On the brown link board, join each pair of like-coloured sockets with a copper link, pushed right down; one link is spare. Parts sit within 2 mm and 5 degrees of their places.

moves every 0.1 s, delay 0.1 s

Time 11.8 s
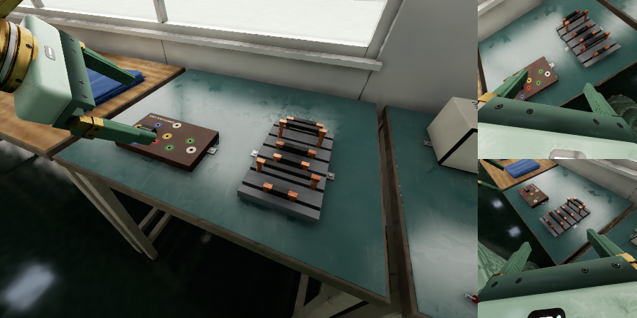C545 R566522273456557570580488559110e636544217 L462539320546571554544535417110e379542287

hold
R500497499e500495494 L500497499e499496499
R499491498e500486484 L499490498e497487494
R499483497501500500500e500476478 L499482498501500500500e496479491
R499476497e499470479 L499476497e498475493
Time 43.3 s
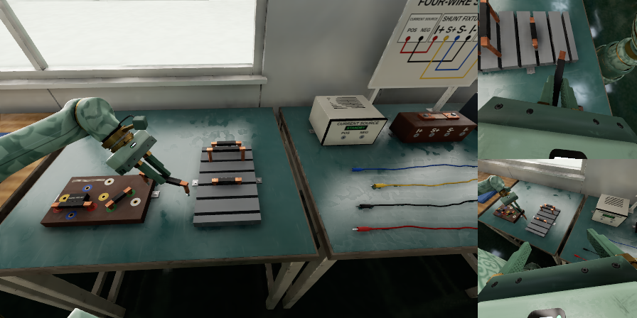C545 R570523287456557569579489560110e638539214 L446603336560578480468500405015e378557283

L447499503500510500500
L448500503500510500500
L451502502500510500500
L463506501500510500500
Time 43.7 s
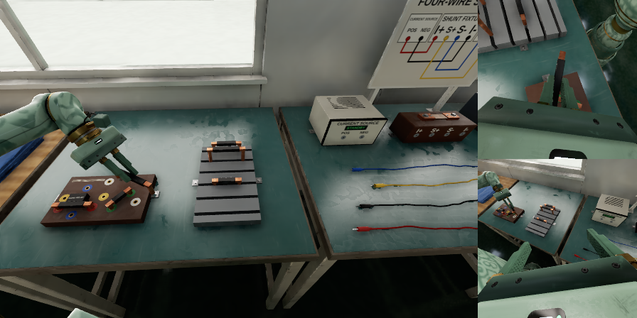C545 R570523287456557569579489560110e638539214 L424603337556577471454500411015e376552283

L477509500500509501500
L489507500500506501500
L496502500
hold
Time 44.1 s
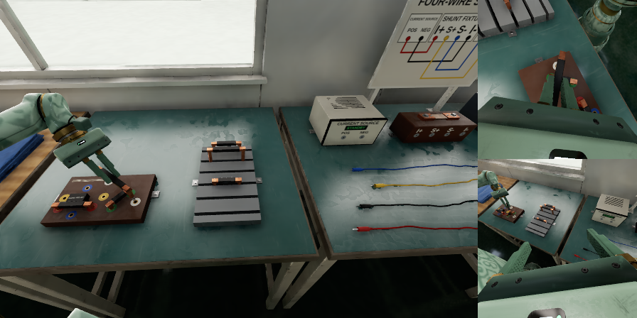C545 R570523287456557569580489560110e638539214 L415606337553578465445500417015e378553285

hold
L500503500
L500507500
L500509500500500501500
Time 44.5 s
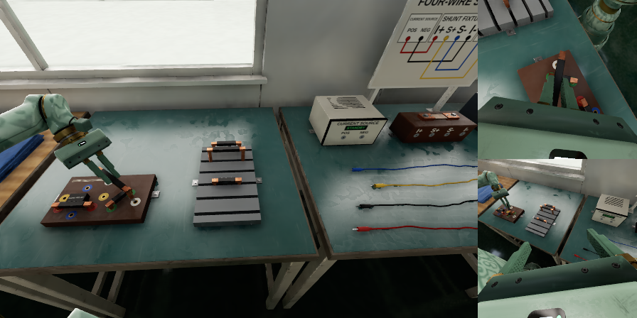C545 R570523287456557569579489560110e638539214 L415608337553578465445500417015e378554285

L499510500
L500511499
L499512499
L499507499500500500500
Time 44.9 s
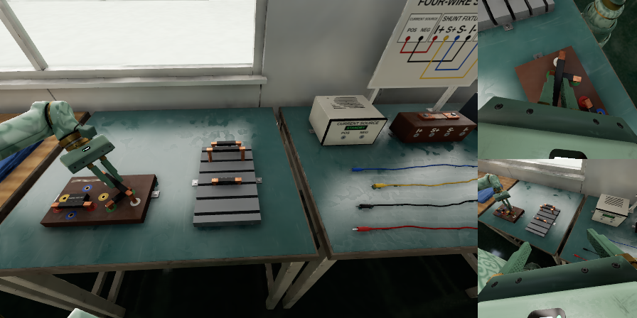C545 R570523287456557569579489560110e638539214 L415613337552578465445500417015e379556285

hold
hold
hold
L499502499500500501510
hold
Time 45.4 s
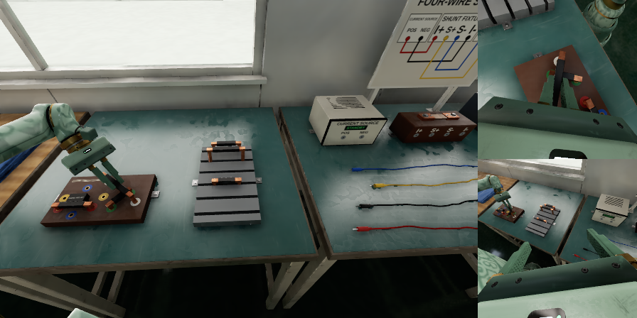C545 R570523287456557569580489560110e638539214 L415613337552578465445500417015e378556285

hold
hold
hold
hold
L501488500500499500508
